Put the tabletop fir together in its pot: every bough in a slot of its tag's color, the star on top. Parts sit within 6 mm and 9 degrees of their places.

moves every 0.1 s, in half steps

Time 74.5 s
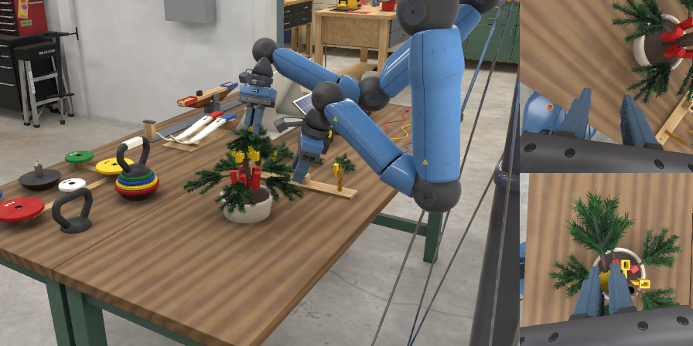C522 R487618617482592465407496537013e573589625 L519631575473593525504475597040e588613513

R447518505504530488500
R479522507504514499500
R496514506
hold
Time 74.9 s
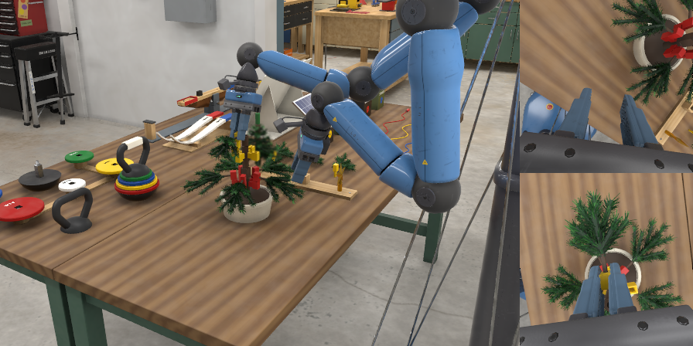C522 R480621618482594470414500550013e568584624 L519631575473593525504475597040e588613513

hold
hold
hold
R500500500
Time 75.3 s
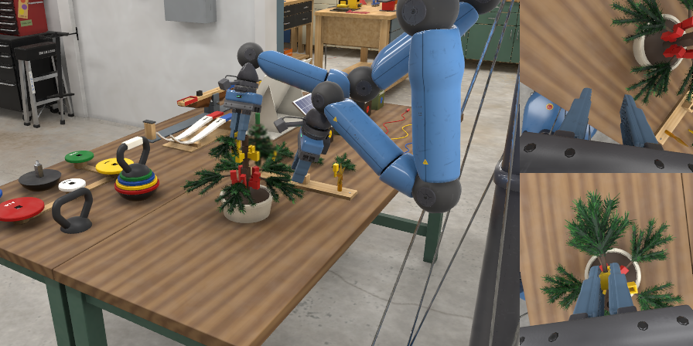C522 R480621618482594470414500550013e568584624 L520631575473593525504475597040e588613513

R502500499
R502504499
R501508497499498498500
R501510497
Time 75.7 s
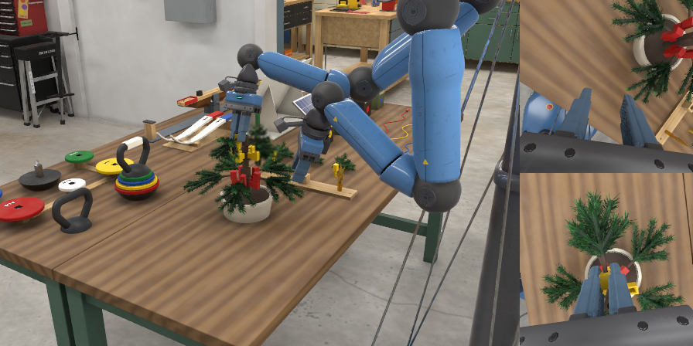C522 R480622618482594470413500550013e568584624 L520631575473593525504475597040e588613513

R500510500
R502512499
R502510499
R500510500
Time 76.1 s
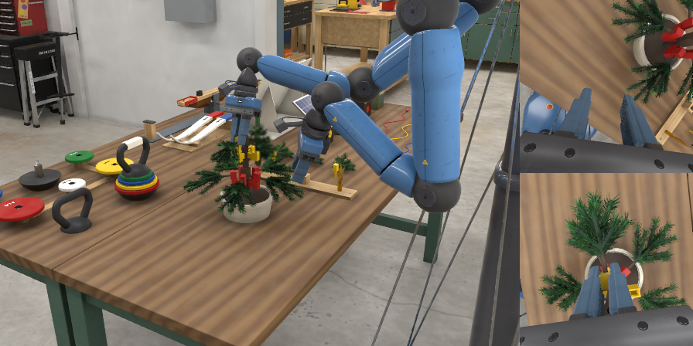C522 R480625618483594470413501550013e568585624 L519631575473593525504475597040e588613513

R500510500
R500510500
R500510500
R500510500
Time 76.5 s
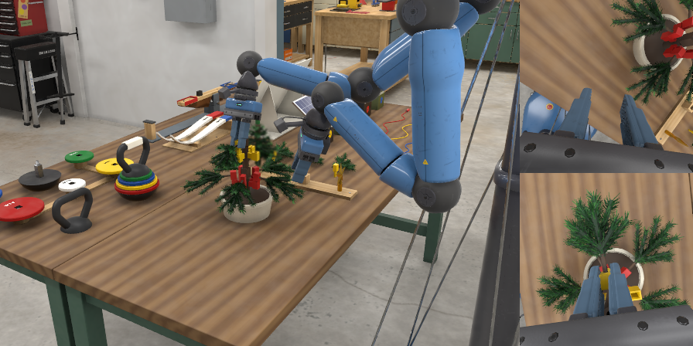C522 R480627618483594470413501550013e568585624 L520631575473593525504475597040e588613513

R502510499
R502510499
R500510500
R500510500
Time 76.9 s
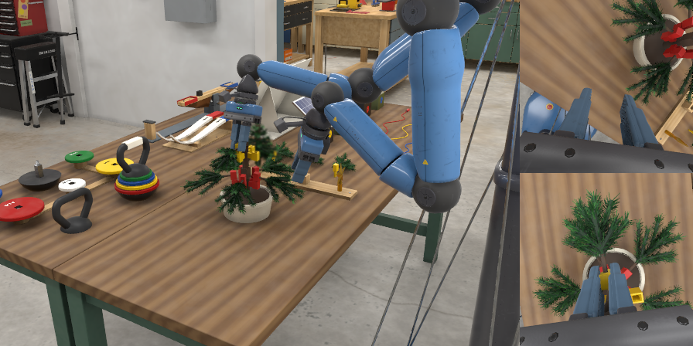C522 R480630618483594470413501550013e569585624 L520631575473593525504475597040e588613513

R500510500
R500508500
hold
hold
